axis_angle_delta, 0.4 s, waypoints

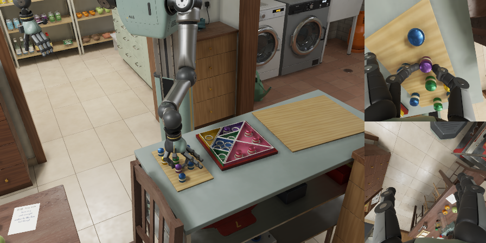R 491 -378 1253, 0 0 -100, 0 100 0, 126, tips 0 -75 145, 23 74 147, 0 74 147, -23 74 147. L 545 416 862, -2 4 -100, 41 -91 -5, 25, tips 0 23 145, 23 -98 133, 0 -19 147, -23 -98 133. Base. Camera 1507 1041 1817, -72 -44 -54, -49 87 -6

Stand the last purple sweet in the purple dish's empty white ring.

right position: 0.0 0.0 0.0; middle: 0.0 0.0 0.0; ring: 0.0 0.0 0.0
left position: -2.5 0.8 4.0; rotation: 0.03 0.00 1.00 3.9; gripper: 1.0; thumb: 0.0 -0.5 -0.1; index: 0.0 0.6 0.5; middle: 0.0 0.6 -0.2; ring: 0.0 0.6 0.5
base: 0.0 0.0 0.0
